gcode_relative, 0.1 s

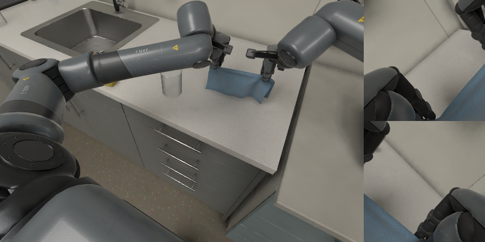R 655 51 117, 15 2 -99, 96 22 15, 0, tips 16 38 124, 24 51 125, 6 50 124, -14 43 56. L 639 206 116, 16 -1 -99, -98 8 -16, 0, tips 16 -36 125, 24 -50 125, 6 -47 124, -14 -43 56. Camera 117 38 490, 53 31 -79, 50 -87 0

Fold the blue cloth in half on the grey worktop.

T1 G91 G1 X-10.1 Y0.0 Z-3.4 A0.5 B-3.3 C0.0 S0.0
T2 G91 G1 X-8.9 Y-0.7 Z-4.6 A0.1 B-3.4 C0.0 S0.0
